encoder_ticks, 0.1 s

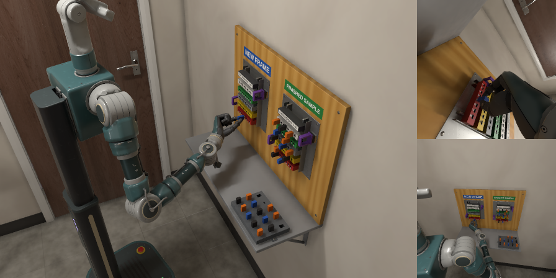R joints -8 23 -4 109 -55 15 -20, 560 -179 1080, 95 -19 24, 20 98 0, 0, tips 15 35 124, 16 56 126, 7 45 63, -10 43 56, -22 42 51. Torso joints 836. Base. Camera -281 -1131 1974, 46 64 -62, 80 -60 -3
1954,2309,1998,3291,1428,2221,1825,0,15,35,124,16,56,126,7,45,63,-10,43,56,-22,42,51,836,0,0,2048

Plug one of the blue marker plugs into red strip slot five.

1958,2311,1996,3288,1428,2219,1826,0,18,53,118,19,37,118,7,45,63,-10,42,56,-21,41,52,836,0,0,2048
